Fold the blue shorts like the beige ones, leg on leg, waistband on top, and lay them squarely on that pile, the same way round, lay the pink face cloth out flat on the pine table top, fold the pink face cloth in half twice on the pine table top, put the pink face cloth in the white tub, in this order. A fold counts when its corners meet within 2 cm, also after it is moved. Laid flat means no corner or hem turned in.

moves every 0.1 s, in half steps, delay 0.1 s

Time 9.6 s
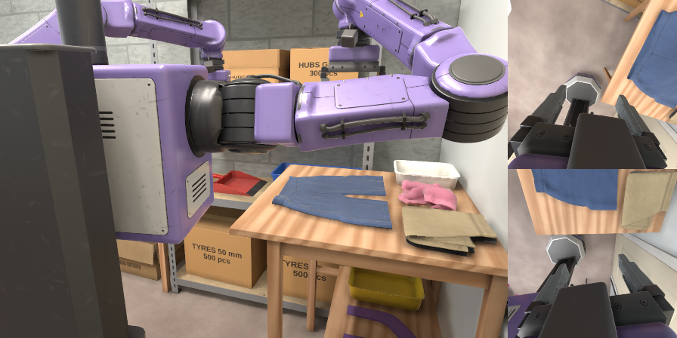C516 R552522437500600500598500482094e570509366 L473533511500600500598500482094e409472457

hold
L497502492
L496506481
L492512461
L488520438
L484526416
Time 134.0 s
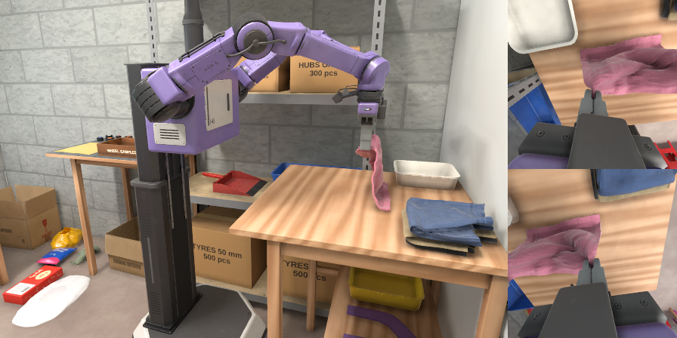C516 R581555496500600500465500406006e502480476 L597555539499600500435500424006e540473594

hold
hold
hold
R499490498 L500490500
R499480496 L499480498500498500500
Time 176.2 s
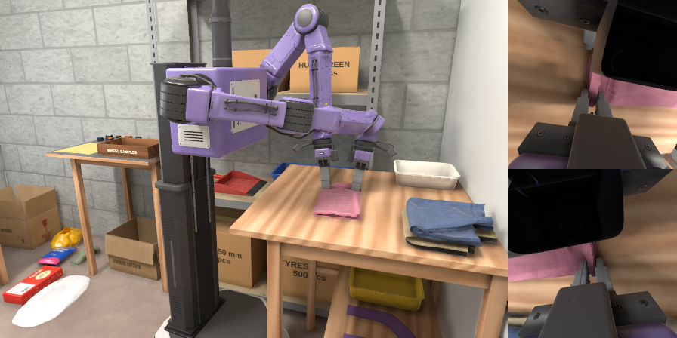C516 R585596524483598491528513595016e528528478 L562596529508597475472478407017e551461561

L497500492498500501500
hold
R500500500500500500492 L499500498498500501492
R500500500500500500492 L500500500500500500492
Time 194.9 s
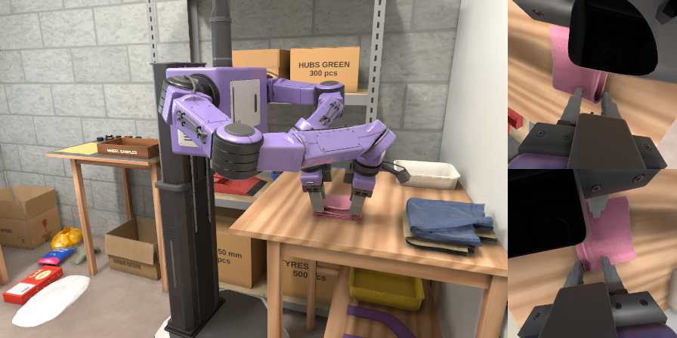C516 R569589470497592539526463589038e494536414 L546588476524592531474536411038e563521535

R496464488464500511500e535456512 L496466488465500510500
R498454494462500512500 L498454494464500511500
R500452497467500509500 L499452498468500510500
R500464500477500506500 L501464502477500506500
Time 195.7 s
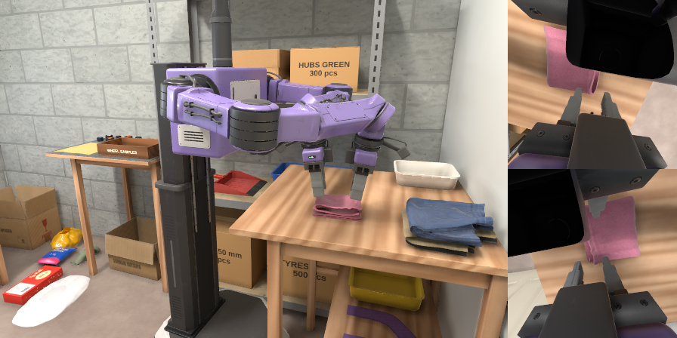C516 R568580469490599514529490595038e502525417 L546580474517598506472510405038e572523547

L500500500
R501510494498500501500 L497508495498500501500
R499528478497500502500 L493528483495500503500e493528493
R498544470494500502500 L492544479494500502500e490540493
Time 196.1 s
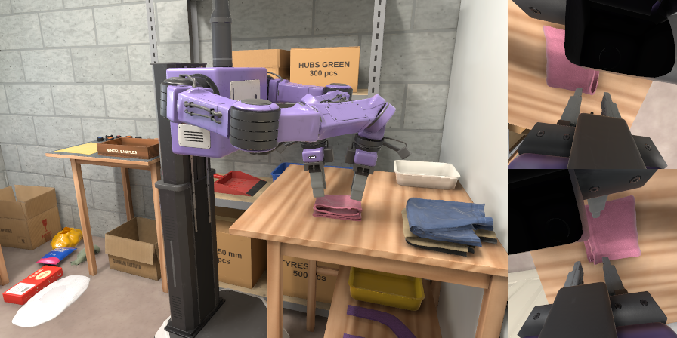C516 R568580468490599513529490595038e502525417 L546580474517598505472510405038e572523547

R498548472 L495550482494500502500
R498544484 L498544490
R500536493498500501500 L497536495
R499530496 L498530497
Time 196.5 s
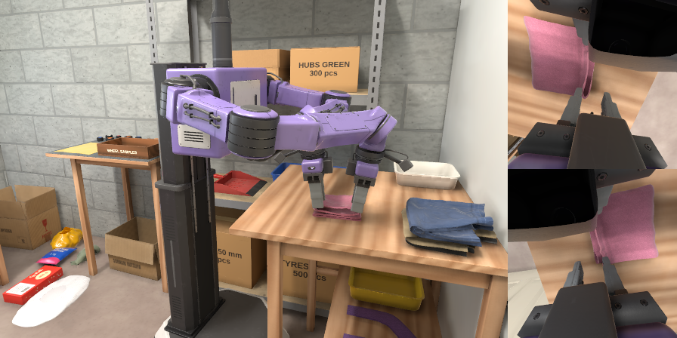C516 R568587464489599511529492596038e501527417 L545587471516599503472507404038e570529546

R499526496 L498526497
R497524495 L498524494
R497522495e496518501 L498522494
R497520495 L498520494
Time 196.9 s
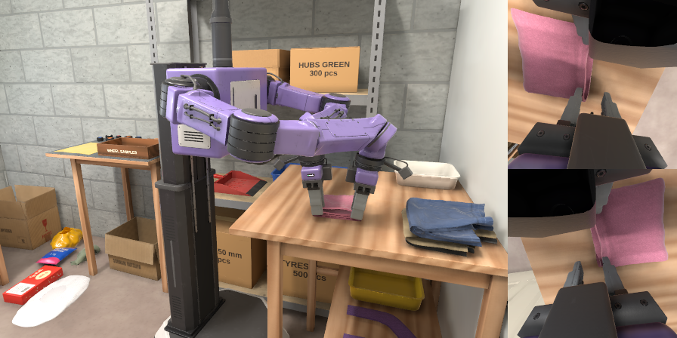C516 R568592464488599511529493596038e501529417 L544591470516599502472507404038e569531546

R499516496 L498516497
R500512497 L498514497
R500508497
R500504500
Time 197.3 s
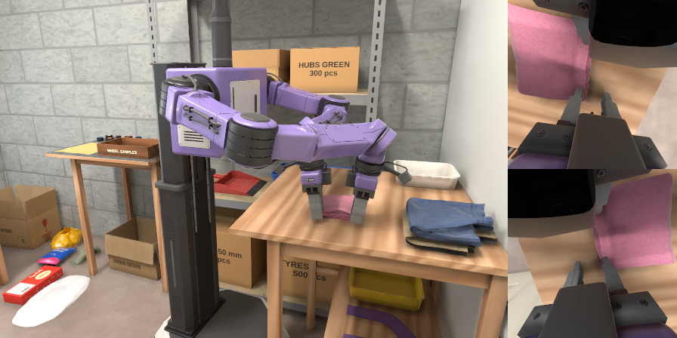C516 R568594463488599511529493596038e500531417 L544594470516599502472507404038e569533545

L500502500
hold
hold
R500504500 L500504500
R500506500 L500506500
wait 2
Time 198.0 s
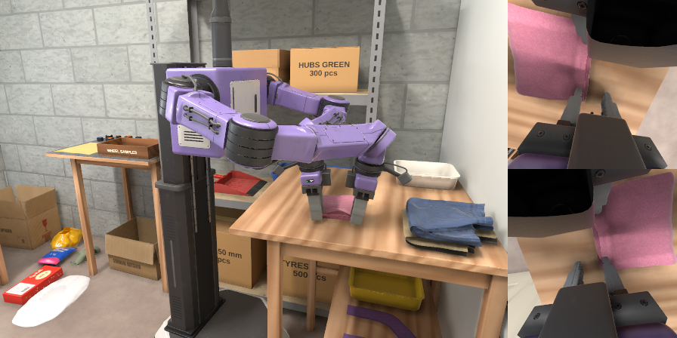C516 R568595463489599511529493596038e500532417 L544594470516599502472507404038e568533545

hold
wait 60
R500498500 L500496500
R500490500 L500490500
R500478500 L500478500
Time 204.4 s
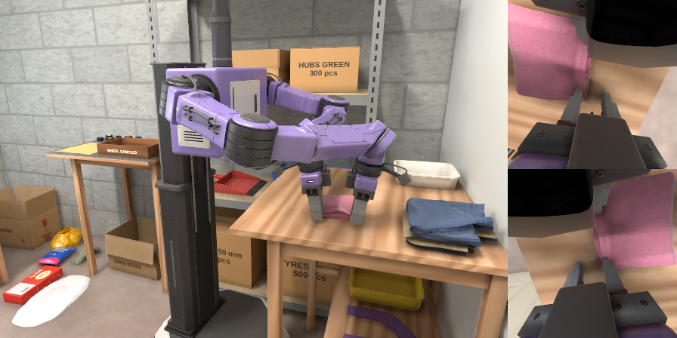C516 R568595463489599511529493596038e500532417 L544594470516599503472507404038e568533545

R500466500 L500466500
R500452500 L500452500
R500442500 L500442500
R500440500e498472494 L500440500
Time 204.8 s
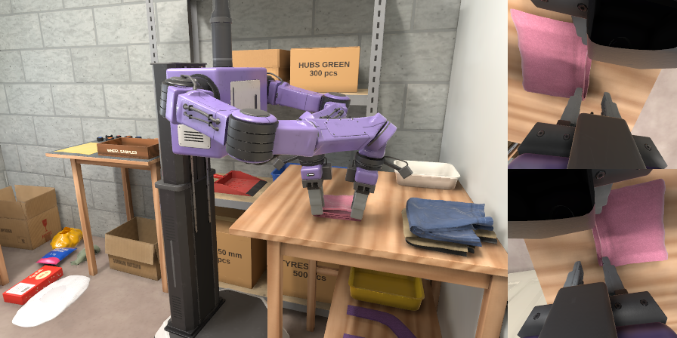C516 R568589463489599511529493596038e501529417 L544589470516599502472507404038e569530545

R500448500e500480497 L500446500
R500464500 L498464501
hold
hold
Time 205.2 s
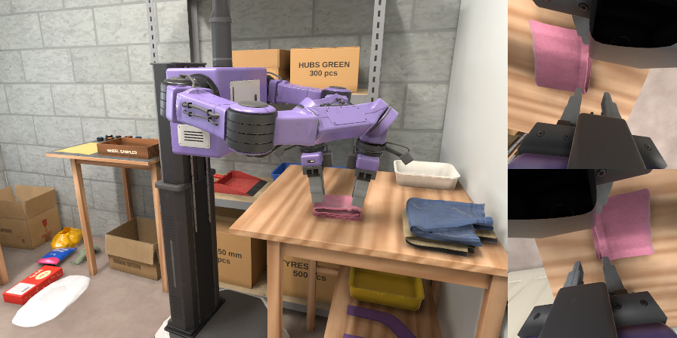C516 R568582463489599511529493596038e501525416 L544581470516599502472507404038e570525545

L500498500
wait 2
R497496492 L502498503
R493492483498500501504 L504496509500500503504
R486484466 L510492517498500504500e513508522
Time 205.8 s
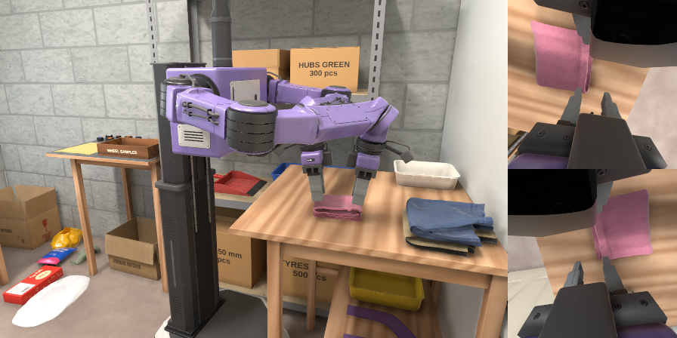C516 R568581463488599511529493596038e501525416 L544581470516599502472507404038e570525545

R479478453496500501504 L514490527497500507508
R474474442496500501500 L521490537496500508500
R471472438494500502504 L528490544496500508504
R471472438 L533492547495500511500
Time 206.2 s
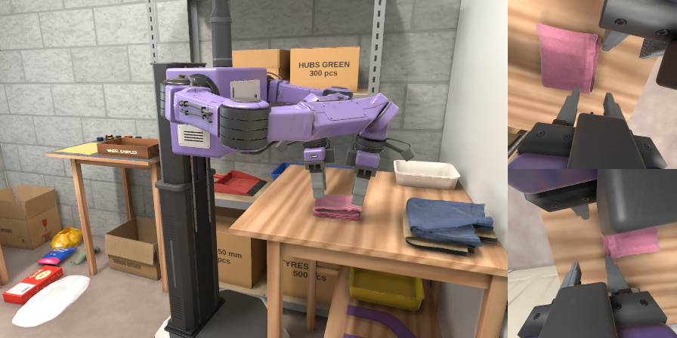C516 R565578457488599509529494596046e497523413 L546580473513599501471505404046e573526550

R470472443494500502504 L537494552494500512505
R469472449e461488479 L542498556495500513500
R469474453494500502504 L549500559493500515503e526520589
R471478459 L553500561495500513500e522520590
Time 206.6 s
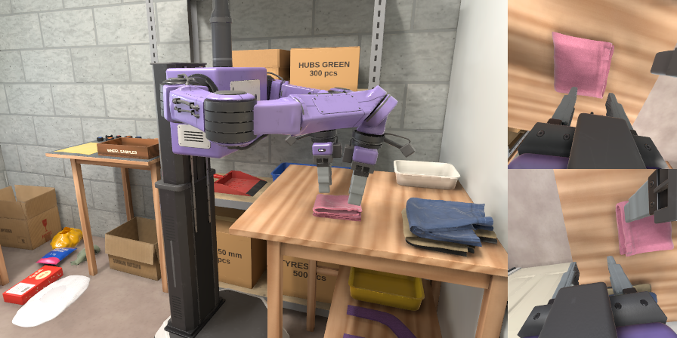C516 R561574447488599506529497596054e491520409 L551579481507600498471500404055e577527561

R473482465497500502500 L553500558494500512500
R479486473 L545500549494500509500
R483490483 L534500537496500508500
R489494491 L521500522
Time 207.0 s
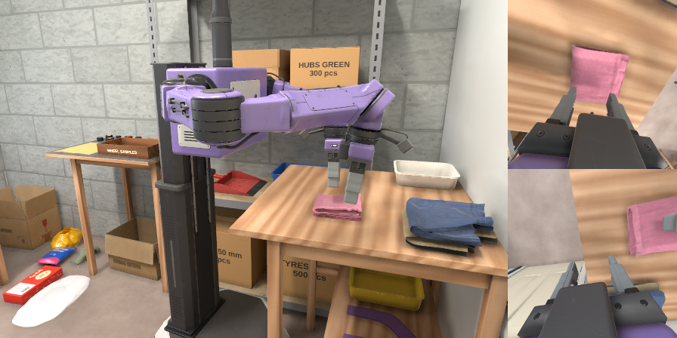C516 R556571441487599505529499596058e485519407 L560579491500600494471494404058e580530577

L511500512500500503503
hold
R499500498
L500500500
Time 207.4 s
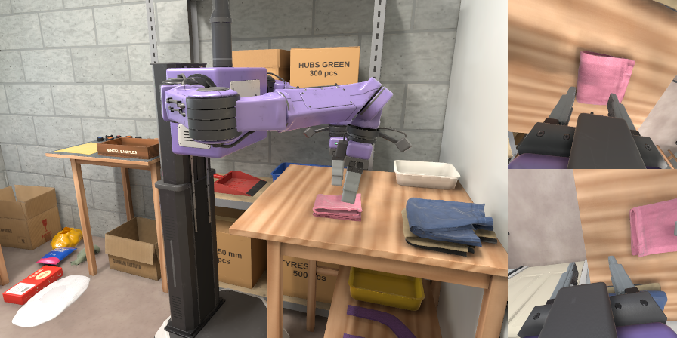C516 R555570440487599504529499596058e484518406 L562579493498600493471493404061e581531579

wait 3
Le503480498
Le507450500
Le509416499
Re499496498 Le507392495
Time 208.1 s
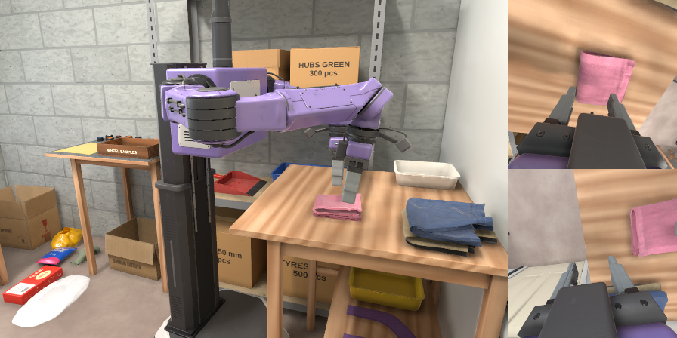C516 R555570440487599504529500596058e484518406 L562579493498600493471493404061e581528578

Le500382490
Le491376484
Le483374483
Le472374474
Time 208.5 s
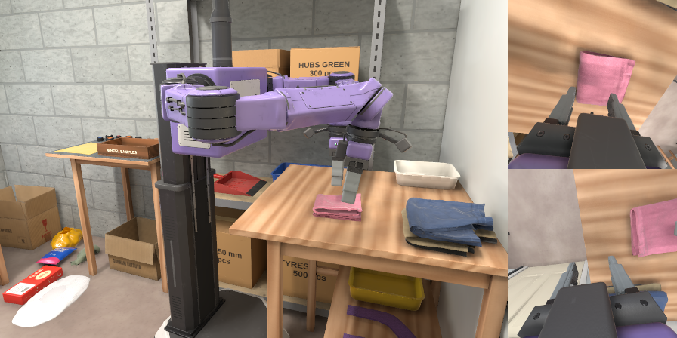C516 R555570440487599504529500596058e484518406 L562579493498600493471493405061e582511577

Le463376468
Le452378463
Le443384457
Le432390452
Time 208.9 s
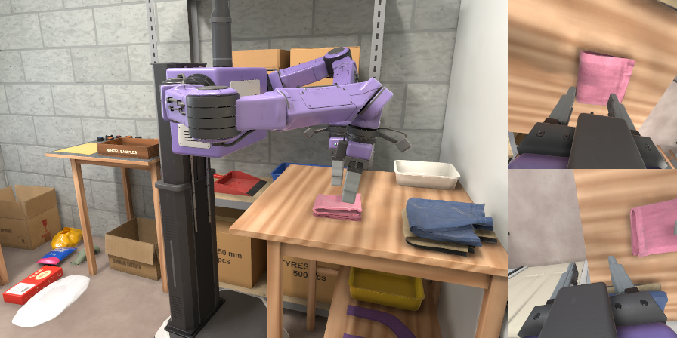C516 R555570440487599504529500596058e484518406 L562579493498600493471493405061e577492573

Le424398448
Le416408444
Le412418442
Le408430440
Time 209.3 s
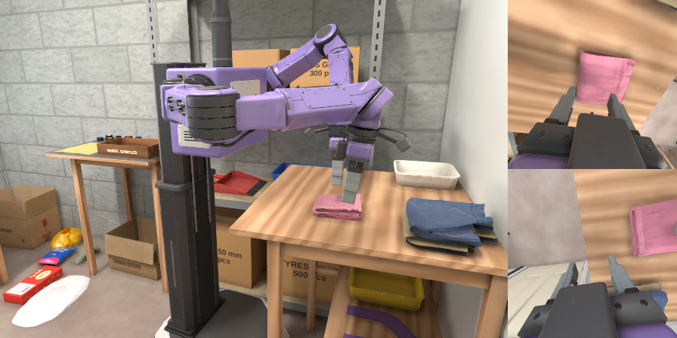C516 R555570440487599504529500596058e484518406 L562579493498600493471493405061e566475565

Le410442441
Le428460453
hold
hold
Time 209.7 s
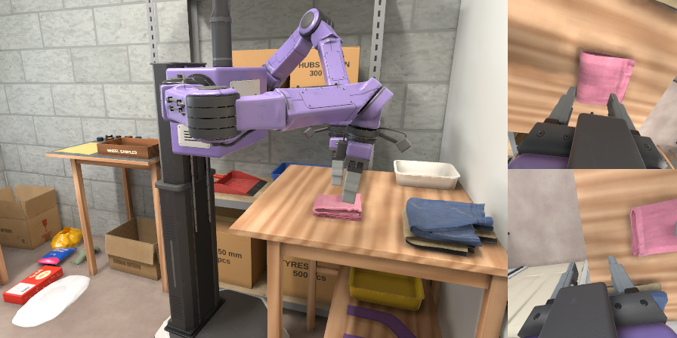C516 R555570440487599504529500596058e484518406 L562579493498600493471493404061e553465556

hold
hold
hold
L502504503
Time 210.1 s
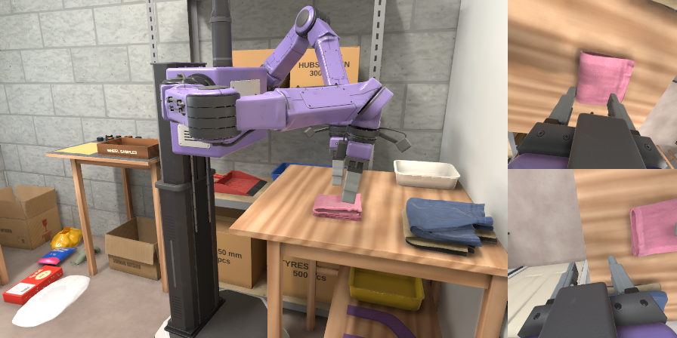C516 R555570440487599504529500596058e484518406 L562579493498600493472493404061e550464555

L507510510497500500500e516508513
L513518518494500502500e531512527
L516526526490500502500
L518534526488500504500
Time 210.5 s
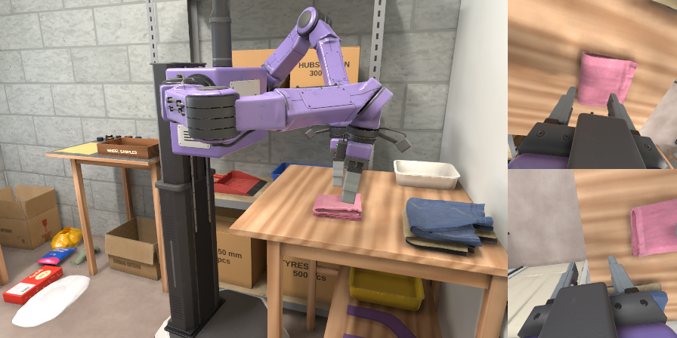C516 R555570440487599505529499596058e484518406 L563580494498600491471491405061e552465556

L515540524486500505500
L509542513
L505544507
L502544503
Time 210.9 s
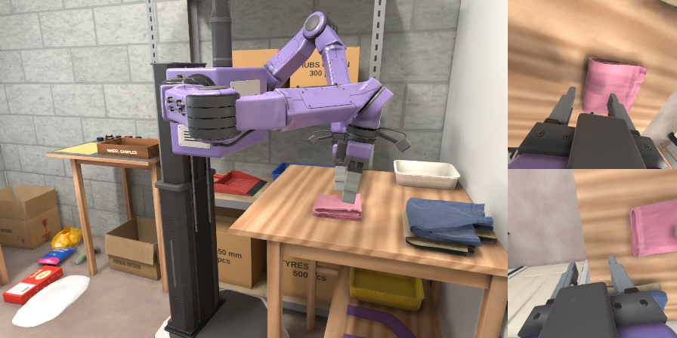C516 R555570440487599504529500596058e484518406 L565586498496599485472484405061e558468560

L500542500
L500538500
L500532500
L500524500
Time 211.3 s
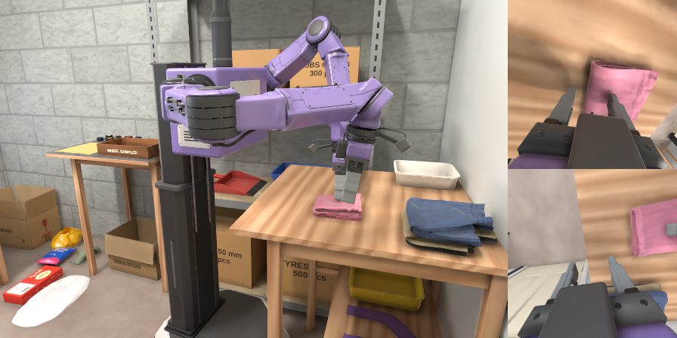C516 R555570440487599504529500596058e484518406 L565593498495599485472484405061e560472558

L500516500
L500510500
hold
hold
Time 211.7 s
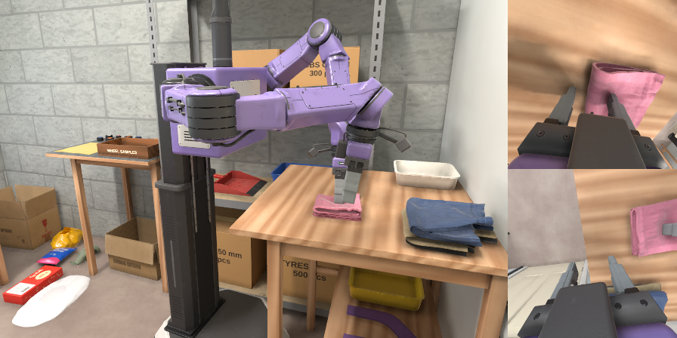C516 R555570440487599504529500596058e484518406 L565595498495599484472484405061e561474556

hold
L498502497496500501500
L497502492494500502490
L496502488491500501500e504502502
L495502486490500502482e506504505
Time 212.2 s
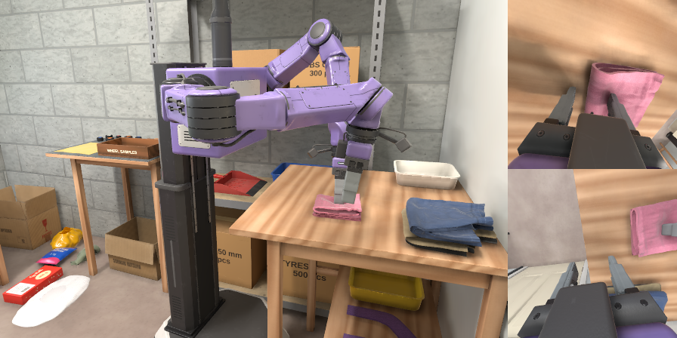C516 R555570440487599504529500596058e484518406 L565595497495598482472481406051e561474557

L496502488488500504500e510506510
L496502488486500505493e513508515
L496500488485500506500
L496500491485500506493
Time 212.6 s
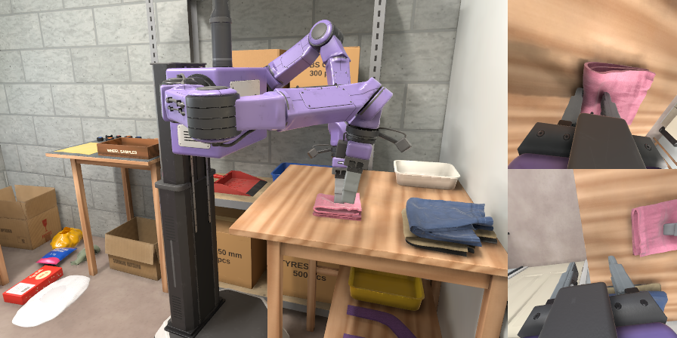C516 R555570440487599504529500596058e484518406 L565595495493597476472475407036e562475558

L495500489486500505500
L495500489488500504492
L496500488
L496500488494500502500
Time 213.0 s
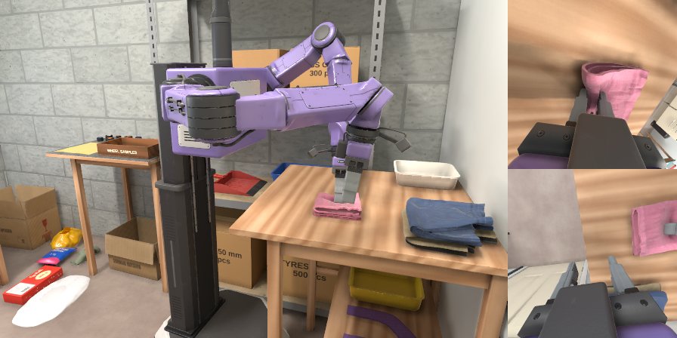C516 R555570440487599504529500596058e484518406 L564595494491595469473467409022e565476561

hold
hold
hold
L499500498500500500490
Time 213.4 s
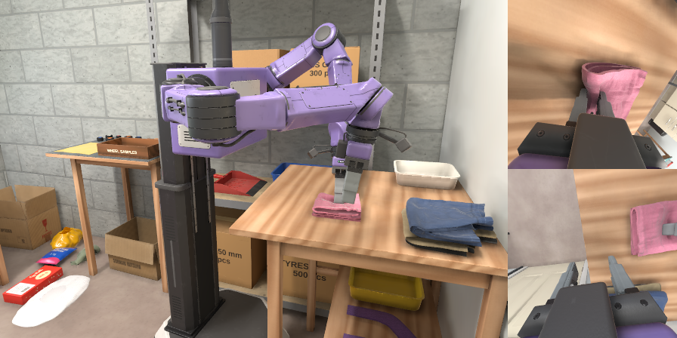C516 R555570440487599504529500596058e484518406 L564595492491594467473466410022e566477562

L500500500500500500490
L500502500500500500493
L500502500500500500493
L501504502501500502495
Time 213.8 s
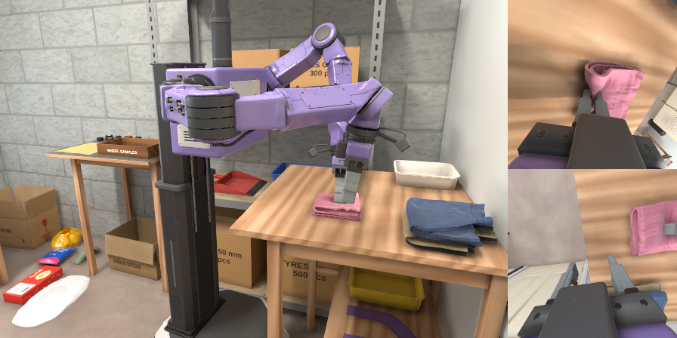C516 R555570440487599504529500596058e484518406 L564594492491594466473465410010e566477562

L501504502501500502495
L500506503503500500495
hold
hold
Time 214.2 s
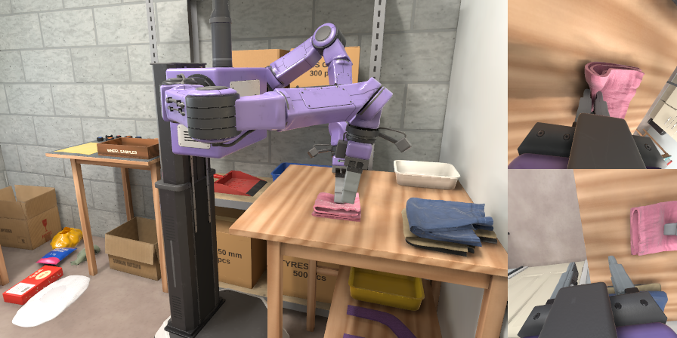C516 R555570440487599504529500596058e484518406 L564594492490594467473465410010e566477562

hold
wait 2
L500498500
L499492498
L498478497503500500500
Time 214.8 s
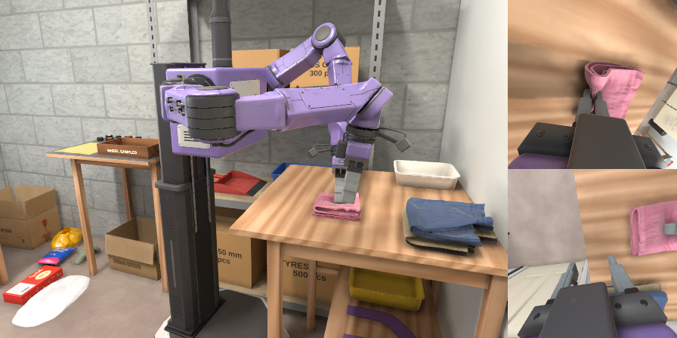C516 R555570440487599504529500596058e484518406 L564594492491594467473466410010e566477562

L495466493504500499500
L495452493504500499500
L495444493506500498500e478466511
L498440497506500498500e476464515
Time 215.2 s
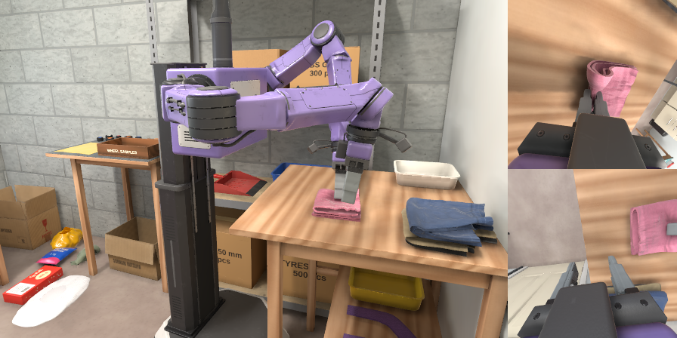C516 R555570440487599504529500596058e484518406 L563590491491595469473467409009e564474563

L500438500506500498500
L504438502508500497500
L505438504509498499500
L508440504509498499500
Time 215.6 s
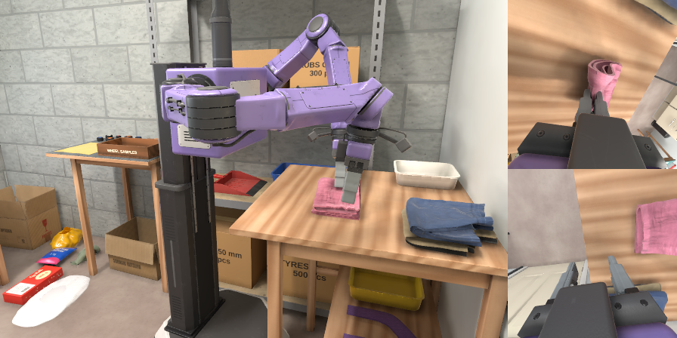C516 R555570440487599504529499596058e484518406 L563581491492596472472471408009e561469566

L511442505509498499500
L515442507508494497500e478472518
L517444510506488498500e475470517
L522446514506482498500e475470520
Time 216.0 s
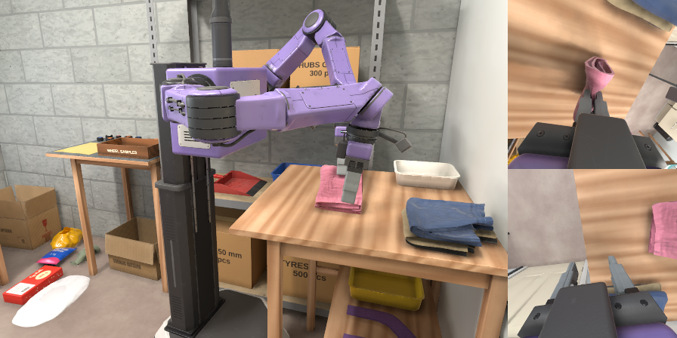C516 R555570440487599504529500596058e484518406 L565572492493597476473475407009e558465569

L527450518504480499500e477476523
L531454520504480499500
L532458521504482499500e491488529
L528466519503484500500e500494527
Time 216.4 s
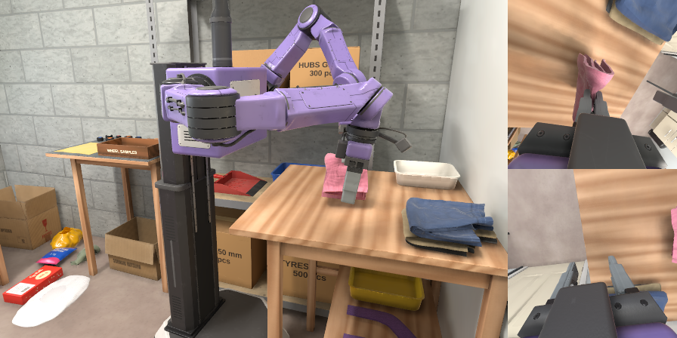C516 R555570440487599504529499596058e484518406 L569563494496597478483478404009e554460574

L522476514503488500500e505500524
L514486510e505502514
Le503502508
hold
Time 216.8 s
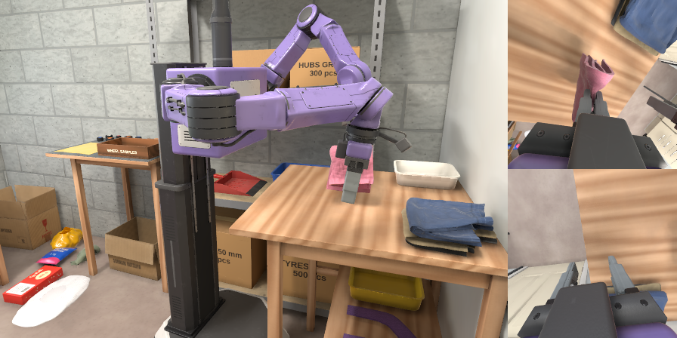C516 R555570440487599504529500596058e484518406 L572559497498598479488479403009e555460577

L500498500500496500500
hold
hold
hold
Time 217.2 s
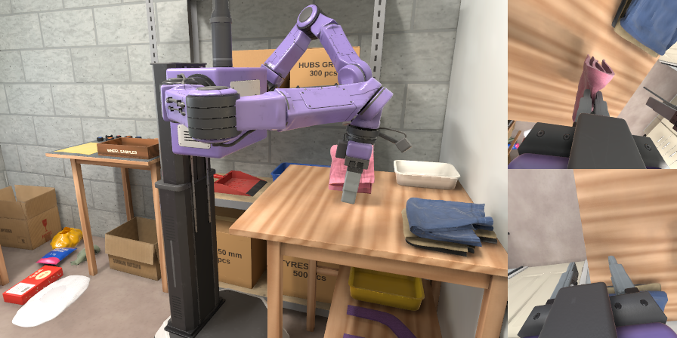C516 R555570440487599504529500596058e484518406 L573559497498598479489479403009e555460577

hold
hold
hold
hold
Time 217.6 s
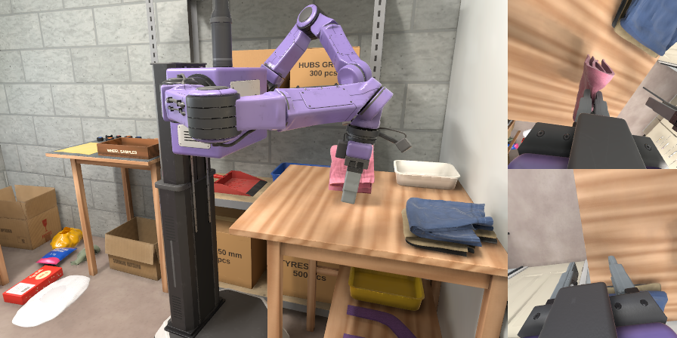C516 R555570440487599504529500596058e484518406 L573559497498598479490479403009e555460577

hold
hold
hold
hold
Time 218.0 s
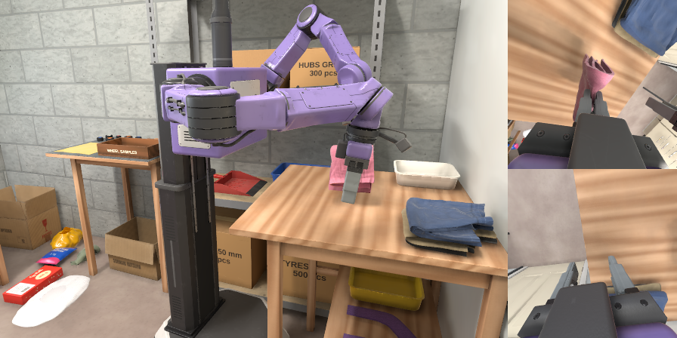C516 R555570440487599504529500596058e484518406 L573559497498598479490479403009e555460577

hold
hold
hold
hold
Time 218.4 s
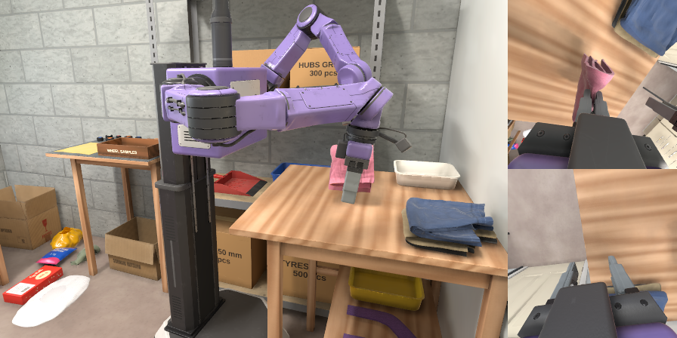C516 R555570440487599504529500596058e484518406 L573559497498598479490479403009e555460577

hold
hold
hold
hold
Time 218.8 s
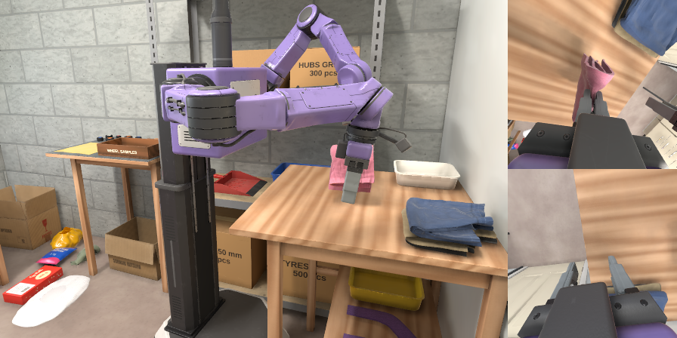C516 R555570440487599504529500596058e484518406 L573559497498598479490479403009e555460577

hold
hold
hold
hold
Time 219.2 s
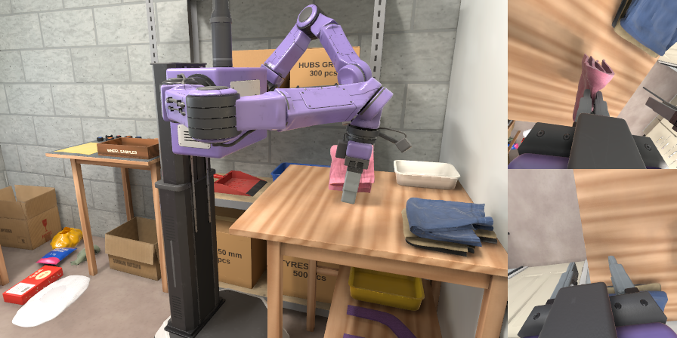C516 R555570440487599504529500596058e484518406 L573559497498598479490479403009e555460577

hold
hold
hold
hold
